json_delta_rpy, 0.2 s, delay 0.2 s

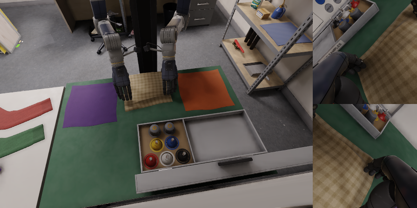R 411 -144 22, 0 -1 -100, 99 13 0, 84, tips 15 -3 125, 21 96 126, 5 97 125, -13 97 122, -27 94 107. L 408 54 24, -1 1 -100, -99 12 1, 84, tips 15 3 124, 21 -96 125, 4 -97 125, -12 -97 121, -28 -97 106. Base. Camera 904 -60 638, -53 7 -84, 14 99 -1

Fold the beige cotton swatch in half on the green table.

{"right": {"position": {"x": -0.3, "y": 0.1, "z": -2.9}}, "left": {"position": {"x": 0.0, "y": 0.8, "z": -2.7}, "grip": 0.89}}
